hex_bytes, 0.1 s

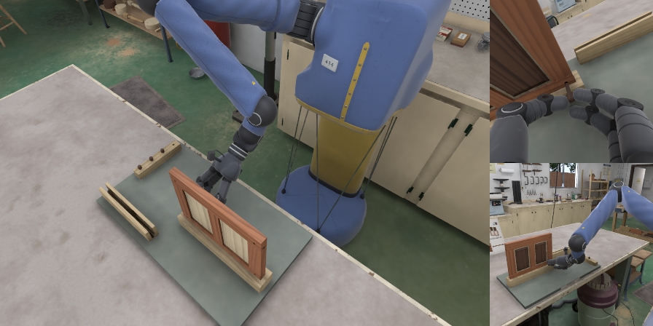R -154 818 523, -58 55 -61, -47 38 79, 2, tips 0 -15 159, 15 12 161, -15 7 159. Base. Camera 890, -2 77 64, 100 3 0

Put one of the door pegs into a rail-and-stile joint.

7FF7FD824800800800FFF800800800800800800800800800800800800
